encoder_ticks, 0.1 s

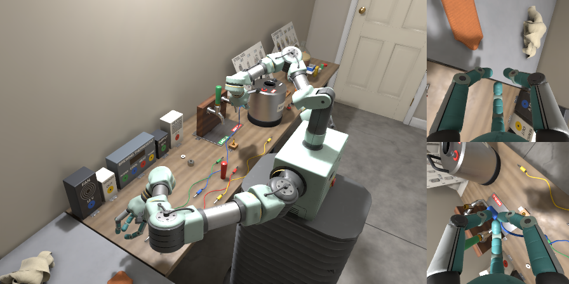R joints 128 39 -124 114 -138 133 95, 463 -349 276, 10 -64 -77, -12 75 -64, 9, tips 0 -20 146, 9 3 144, -7 1 143. L joints 106 64 -118 119 -164 114 80, 483 465 141, 31 56 -77, 39 66 64, 23, tips 0 20 146, 17 -10 147, -17 -10 147. Torso joints 284. Base. Camera -147 964 1105, 40 -70 -59, -85 -53 5
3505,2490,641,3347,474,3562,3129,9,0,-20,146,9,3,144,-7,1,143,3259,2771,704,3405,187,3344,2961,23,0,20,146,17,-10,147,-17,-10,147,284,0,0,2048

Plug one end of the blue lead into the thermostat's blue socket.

3512,2472,649,3336,486,3570,3121,0,0,-20,146,-3,2,139,5,0,136,3259,2771,704,3405,187,3344,2961,24,0,20,146,17,-10,147,-17,-10,147,284,0,0,2048
